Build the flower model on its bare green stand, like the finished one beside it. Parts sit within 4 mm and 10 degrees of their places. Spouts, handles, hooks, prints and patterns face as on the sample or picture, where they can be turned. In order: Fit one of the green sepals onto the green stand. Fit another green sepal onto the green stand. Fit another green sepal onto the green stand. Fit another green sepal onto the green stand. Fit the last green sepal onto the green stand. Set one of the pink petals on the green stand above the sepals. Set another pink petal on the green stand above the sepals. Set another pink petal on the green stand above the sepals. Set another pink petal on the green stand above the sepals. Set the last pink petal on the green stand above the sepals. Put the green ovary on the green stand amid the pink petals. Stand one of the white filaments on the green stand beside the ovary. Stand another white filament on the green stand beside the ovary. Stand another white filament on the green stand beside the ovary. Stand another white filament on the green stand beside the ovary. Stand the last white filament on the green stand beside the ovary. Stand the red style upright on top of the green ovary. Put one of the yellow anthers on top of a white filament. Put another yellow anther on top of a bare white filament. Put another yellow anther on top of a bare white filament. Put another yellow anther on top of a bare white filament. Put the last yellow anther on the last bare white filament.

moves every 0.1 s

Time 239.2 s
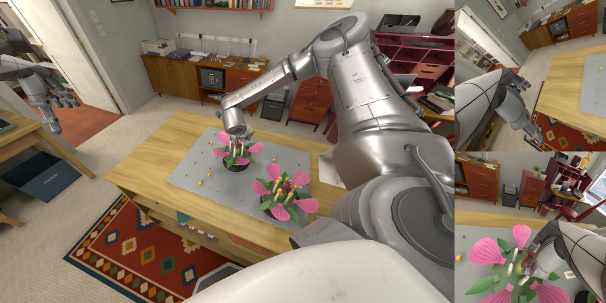C547 R516628390480596518578504563019t515526634i517576636m507547580r489544571e569523354 L402552332500600500541500409104t509510633i525388635m506387635r489387631e354535248 E475547

R505469498498502499500
R518464498497504498500e518477489
R532468498496505498500
R544482498496506497500
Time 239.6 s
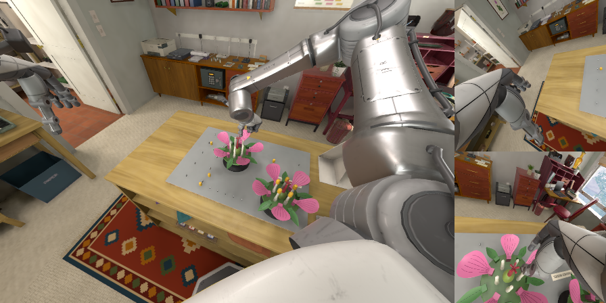C547 R525614390483598515581505558020t515526634i517576636m507547580r489544571e577514349 L402552332500600500541500409104t509510633i525388635m506387635r489387631e354535249 E475547

R551499498496506497500
R553510499496506497500
R551516499496506497500
R548523498496506496500e518510495
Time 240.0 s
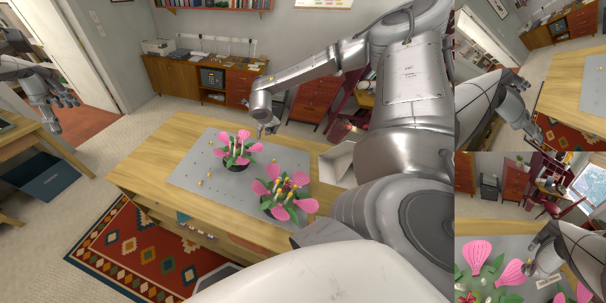C547 R547620389489599510587505550020t515526634i517576636m507547580r489544571e591516343 L402552332500600500541500409104t509510633i525388635m506387635r489387631e354535249 E475547

R544528497496506496500e510512499
R538534497496507497500
R533540498497507497500
R525545499497506496500
